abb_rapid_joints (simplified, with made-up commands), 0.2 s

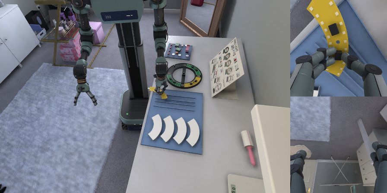R joints -13 10 101 9 -54 -88, 471 -290 137, 55 0 -83, 0 100 0, 126, tips 0 -75 146, 12 74 147, -12 74 147. L joints -14 2 99 2 -85 -53, 335 251 80, 0 0 -100, -59 80 1, 9, tips 0 13 145, 12 -13 146, -12 -13 147. Torso joints 880. Base. Camera 1234 234 1121, -63 -8 -77, -3 100 -8
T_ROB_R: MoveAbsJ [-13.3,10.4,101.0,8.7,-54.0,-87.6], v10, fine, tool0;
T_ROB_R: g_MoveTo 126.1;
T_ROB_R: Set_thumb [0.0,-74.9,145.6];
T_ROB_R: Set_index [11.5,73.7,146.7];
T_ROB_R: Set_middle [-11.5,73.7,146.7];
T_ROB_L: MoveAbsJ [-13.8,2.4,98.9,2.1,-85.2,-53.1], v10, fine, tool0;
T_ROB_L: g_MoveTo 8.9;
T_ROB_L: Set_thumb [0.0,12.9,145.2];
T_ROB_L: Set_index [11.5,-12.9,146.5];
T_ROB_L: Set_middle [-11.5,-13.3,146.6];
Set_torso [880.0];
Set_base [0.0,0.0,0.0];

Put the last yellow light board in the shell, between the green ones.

T_ROB_R: Set_index [11.5,73.6,146.8];
T_ROB_R: Set_middle [-11.5,73.6,146.8];
T_ROB_L: MoveAbsJ [-16.0,3.2,100.7,3.1,-84.9,-37.9], v80, fine, tool0;
T_ROB_L: g_MoveTo 0.0;
T_ROB_L: Set_thumb [0.0,3.7,141.0];
T_ROB_L: Set_index [11.5,-5.8,143.6];
T_ROB_L: Set_middle [-11.5,-7.0,144.1];
Set_base [0.0,-0.1,0.0];
